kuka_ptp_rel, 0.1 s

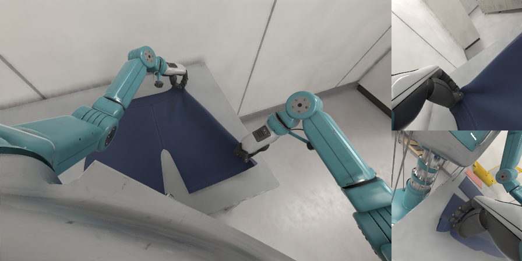R joints 48 12 -52 79 76 -94 -80, 392 -25 79, 0 -1 -100, -66 75 -1, 0, tips 16 45 122, 26 54 125, 3 55 124. L joints 36 23 -3 66 48 -62 -41, 595 327 60, 9 -5 -99, -87 48 -10, 0, tips 17 -44 122, 16 -60 125, 3 -54 124. Torso joints 361. Base. Head 25 58. Camera 113 29 603, 48 22 -85, 42 -91 0

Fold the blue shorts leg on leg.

R: PTP_REL {A1 0.05, A2 -0.05, A3 0.13, A4 2.20, A5 0.20, A6 -0.66, A7 2.18}
L: PTP_REL {A1 -1.24, A2 0.49, A3 0.93, A4 2.28, A5 0.38, A6 -0.02, A7 0.81}
